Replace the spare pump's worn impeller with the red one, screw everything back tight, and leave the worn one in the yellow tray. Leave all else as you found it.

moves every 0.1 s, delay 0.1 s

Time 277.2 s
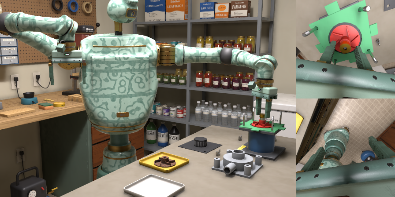C511 R419548575500600501402500480110e352488603 L622587600500600500448500586048e600524668

L499499501501440500500
L500499500500441500500
L500500500500441499500
L500500501501442499500
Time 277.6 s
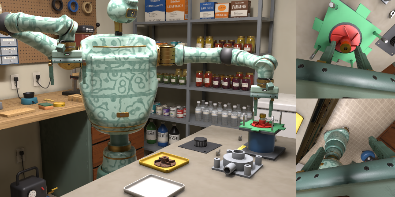C511 R419548575500600501402500480110e352488603 L622587600500600500401500513048e600525668

L499500500501442500500
L499499500500441500500
L500499500500440499500
L500500501501440499500
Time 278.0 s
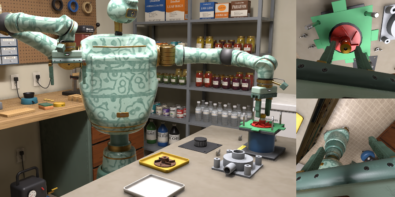C511 R419548575500600501402500480110e352488603 L622587600500600500427500432048e600526668

L500500500501441500500e500498499
L500500500500442500500
L500499500500442500500
L500500501501441500500
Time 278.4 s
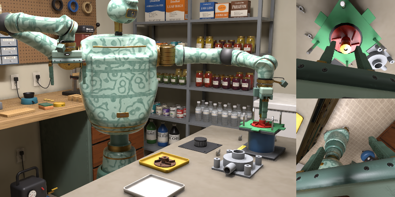C511 R419548575500600501402500480110e352488603 L622587600500600500506500400048e600526668

L500499501501441500500
L499499500501441499500
L499500500501441499500
L500500500500441500500
